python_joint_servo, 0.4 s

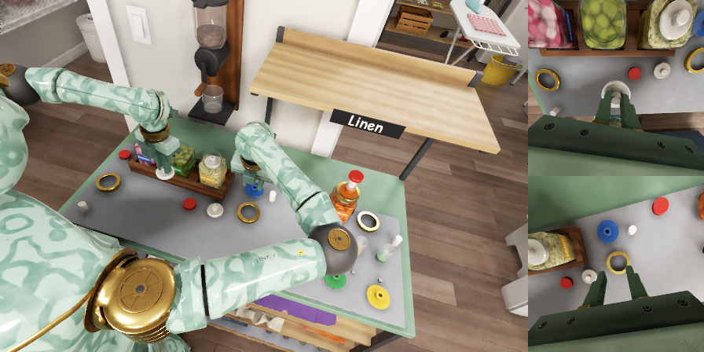R joints 103 61 -87 113 118 -106 85, 503 -293 161, 19 0 -98, 0 -100 0, 35. L joints 113 6 -95 90 134 -104 100, 461 -39 175, 0 -1 -100, -26 -97 1, 16. Torso joints 257. Base. Camera -9 -401 802, 65 10 -75, 27 -96 11
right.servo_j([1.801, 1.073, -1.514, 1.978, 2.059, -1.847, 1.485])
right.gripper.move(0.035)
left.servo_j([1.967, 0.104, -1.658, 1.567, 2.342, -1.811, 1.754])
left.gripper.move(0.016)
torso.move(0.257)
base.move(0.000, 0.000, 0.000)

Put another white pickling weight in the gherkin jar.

right.servo_j([1.727, 1.377, -1.485, 1.987, 2.097, -1.845, 1.164])
right.gripper.move(0.045)
left.servo_j([1.956, 0.013, -1.666, 1.104, 2.392, -1.899, 1.618])
left.gripper.move(0.000)
